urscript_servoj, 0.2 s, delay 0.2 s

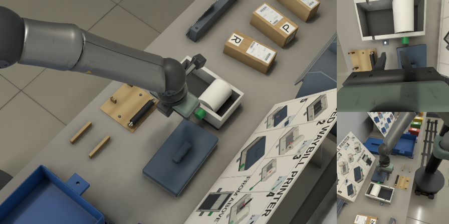R joints 63 45 20 89 -3 37 -47, 479 -437 76, 27 0 -96, 0 -100 0, 38. Torso joints 471. Base. Camera -92 -783 1245, 41 27 -87, 62 -78 5
servoj([1.0954, 0.7938, 0.3494, 1.5612, -0.0601, 0.6387, -0.8175])
rq_move(166)
set_torso([0.471])
set_base([0.000, 0.000, 0.0000])

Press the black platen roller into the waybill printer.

servoj([0.8854, 0.7032, 0.1961, 1.7228, -0.1677, 0.7127, -0.6130])
